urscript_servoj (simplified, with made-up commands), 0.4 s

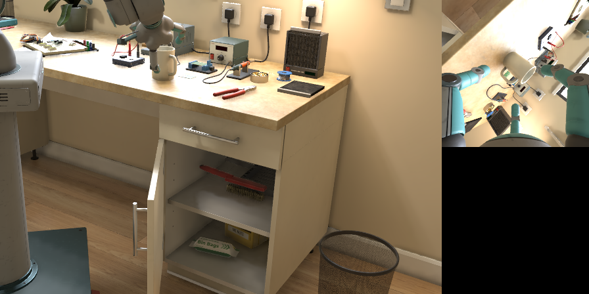R joints -13 12 15 129 -82 -44 31, 500 297 888, 23 75 -62, 18 59 79, 119, tips 0 -69 179, 60 35 179, -60 35 179. Camera 233 -1440 1267, 25 89 -37, 97 -25 5
servoj([-0.2245, 0.2103, 0.2654, 2.2461, -1.4231, -0.7644, 0.5375])
rq_move(90)
set_thumb([0.000, -0.069, 0.179])
set_index([0.060, 0.035, 0.179])
set_middle([-0.060, 0.035, 0.179])

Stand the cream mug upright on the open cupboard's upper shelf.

servoj([-0.2018, 0.2924, 0.2597, 2.1607, -1.4917, -0.8640, 0.5268])
set_index([0.061, 0.035, 0.179])
